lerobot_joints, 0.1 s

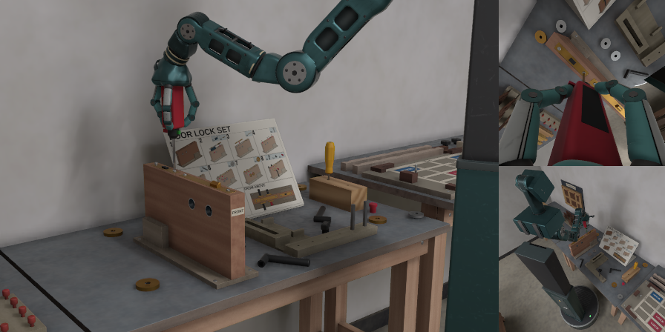R joints -9 34 84 -14 -79 -161, 617 57 337, 3 0 -100, -98 21 -3, 38, tips 0 -24 151, 27 16 151, -24 14 151. Torso joints 837. Base. Camera -189 1386 592, 40 -89 -23, -91 -41 0
{"j1.pos": -8.9, "j2.pos": 34.4, "j3.pos": 84.1, "j4.pos": -13.7, "j5.pos": -78.9, "j6.pos": -161.4, "grip.pos": 26, "thumb_x.pos": 0.0, "thumb_y.pos": -23.6, "thumb_z.pos": 150.6, "index_x.pos": 27.3, "index_y.pos": 15.7, "index_z.pos": 151.0, "middle_x.pos": -23.9, "middle_y.pos": 13.8, "middle_z.pos": 151.2, "t1.pos": 837.3, "forward.pos": 0.0, "left.pos": 0.0, "turn_left.pos": 0.0}

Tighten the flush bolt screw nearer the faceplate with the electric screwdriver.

{"j1.pos": -8.9, "j2.pos": 34.1, "j3.pos": 82.7, "j4.pos": -14.2, "j5.pos": -77.9, "j6.pos": -160.1, "grip.pos": 16, "thumb_x.pos": 0.0, "thumb_y.pos": 16.9, "thumb_z.pos": 120.9, "index_x.pos": -23.9, "index_y.pos": -10.4, "index_z.pos": 105.2, "middle_x.pos": 25.1, "middle_y.pos": -14.2, "middle_z.pos": 103.2, "t1.pos": 836.8, "forward.pos": 0.0, "left.pos": 0.0, "turn_left.pos": 0.0}
